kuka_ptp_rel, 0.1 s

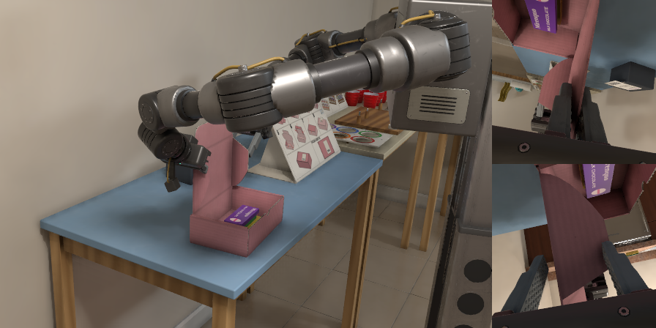R joints 71 38 -98 107 -22 -4 70, 509 -32 185, 17 80 -58, -97 23 2, 61. L joints 75 35 -92 72 -51 41 31, 562 143 185, -19 -79 -58, 97 -23 -1, 8. Torso joints 836. Base. Camera 208 1336 629, 19 -93 -33, -98 -21 5

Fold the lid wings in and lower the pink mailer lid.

R: PTP_REL {A1 0.55, A2 -0.97, A3 -1.19, A4 -0.43, A5 0.96, A6 -0.32, A7 0.47}
R: GRIP(44.1)
L: PTP_REL {A1 -0.12, A2 -0.06, A3 -0.07, A4 -0.14, A5 0.09, A6 0.00, A7 -0.12}
L: GRIP(0.0)
SET_torso({t1 1.6})
